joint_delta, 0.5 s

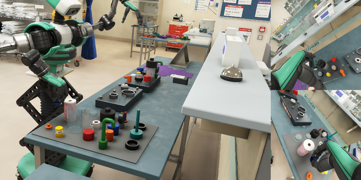R joints 110 136 -101 129 100 -64 -32, 267 -455 122, 0 0 -100, 92 38 0, 9, tips 14 34 124, 24 58 126, 6 57 124, -10 42 60, -22 40 54. L joints 117 60 -59 107 87 -109 44, 426 252 447, 0 0 -100, -100 0 0, 96, tips 15 12 123, 21 -106 124, 4 -106 125, -13 -107 122, -28 -104 102. Torso joints 273. Base. Camera 818 -1459 575, -18 93 -33, 97 21 8

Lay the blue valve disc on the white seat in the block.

R517392666571541403718491t501507498i500496499m500499500r500501498l500500499 B500500500
